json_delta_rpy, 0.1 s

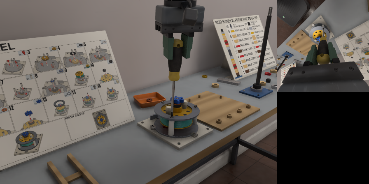R 420 319 993, 5 -3 -100, 50 87 0, 31. Base. Camera 57 778 1119, 68 -63 -36, -68 -73 -1

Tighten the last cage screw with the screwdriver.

{"arm": {"position": {"x": 0.3, "y": -0.7, "z": 4.3}, "rotation": {"roll": 0.0, "pitch": 0.0, "yaw": 4.3}, "grip": 0.23}}
